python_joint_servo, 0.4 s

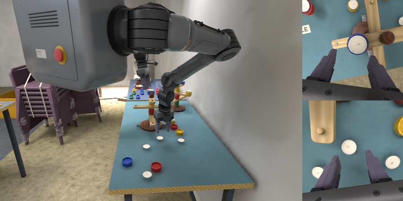R joints 86 27 -126 107 -47 -17 -65, 397 -111 874, 9 11 -99, 77 -64 0, 50. L joints 104 24 -119 84 -54 19 -102, 576 106 1054, 6 -23 -97, -97 -24 0, 62. Torso joints 517. Base. Camera -364 -499 1336, 81 49 -33, 52 -85 1
right.servo_j([1.508, 0.465, -2.193, 1.876, -0.826, -0.296, -1.133])
right.gripper.move(0.050)
left.servo_j([1.819, 0.411, -2.083, 1.463, -0.943, 0.328, -1.787])
left.gripper.move(0.062)
torso.move(0.517)
base.move(0.000, 0.000, 0.000)

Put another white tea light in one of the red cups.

right.servo_j([1.472, 0.427, -2.192, 1.840, -0.813, -0.315, -1.129])
left.servo_j([1.820, 0.489, -2.062, 1.505, -1.016, 0.240, -1.545])
